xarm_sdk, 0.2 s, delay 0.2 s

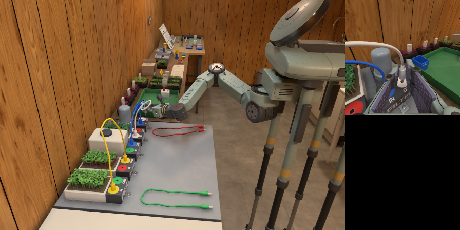R 807 -142 123, 78 -57 -24, -59 -81 1, 14. Base. Camera 560 1157 751, 7 -89 -45, -100 -9 2
arm.set_servo_cartesian([807.0, -141.6, 123.0, 177.2, -75.9, -33.2])
arm.set_gripper_position(101)
base.move(0.0, 0.0, 0.0)

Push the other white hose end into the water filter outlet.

arm.set_servo_cartesian([825.0, -154.4, 100.6, 180.0, -79.0, -36.1])
arm.set_gripper_position(3)
